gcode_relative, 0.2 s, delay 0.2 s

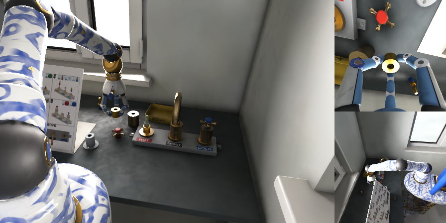R 582 193 63, -1 -1 -100, 3 100 -1, 30, tips 0 -23 145, 22 11 146, -18 11 146. Base. Camera -78 -299 564, 79 32 -52, 40 -91 6

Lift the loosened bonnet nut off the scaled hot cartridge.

G91 G1 X1.0 Y0.3 Z-12.3 A0.1 B0.1 C-7.0 S17.0
M100 (thumb) 0.0 -15.1 6.0
M100 (index) 23.0 11.1 11.0
M100 (middle) -18.2 11.0 10.1
